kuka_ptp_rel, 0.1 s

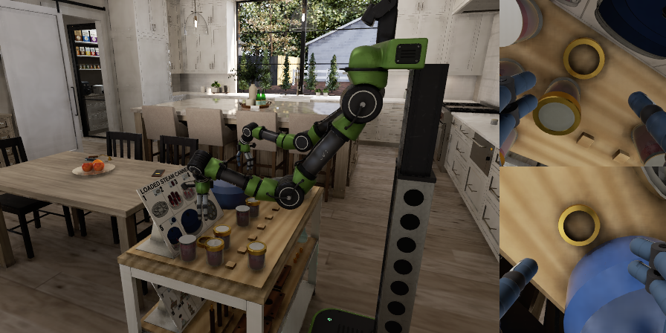R joints 14 43 57 -11 -63 -162, 749 -399 956, -3 1 -100, -87 49 3, 84, tips 0 -51 145, 12 50 147, -12 50 147. L joints 10 27 83 37 -97 115, 643 260 958, -1 2 -100, 44 -90 -2, 84, tips 0 51 145, 12 -50 146, -12 -49 146. Torso joints 671. Base. Camera 16 1293 1516, 36 -88 -29, -92 -38 0

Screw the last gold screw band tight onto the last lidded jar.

R: PTP_REL {A1 0.01, A2 0.00, A3 0.27, A4 0.03, A5 -0.27, A6 -0.07}
R: GRIP(84.3)
L: PTP_REL {A1 0.00, A2 0.07, A3 0.19, A4 0.02, A5 -0.20, A6 0.16}
L: GRIP(84.2)
SET_torso({t1 -9.2})
